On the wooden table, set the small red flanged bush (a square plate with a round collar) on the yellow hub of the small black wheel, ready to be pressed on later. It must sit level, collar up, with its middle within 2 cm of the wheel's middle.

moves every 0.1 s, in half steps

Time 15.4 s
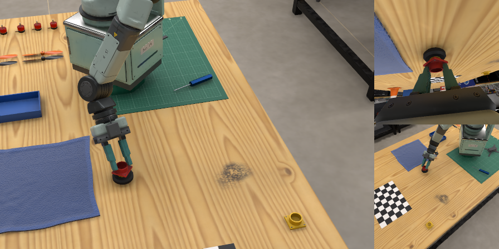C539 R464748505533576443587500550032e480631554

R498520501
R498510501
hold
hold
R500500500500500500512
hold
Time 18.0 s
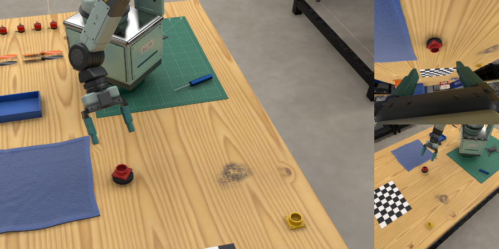C539 R458728514533576443587500550094e475612563

done
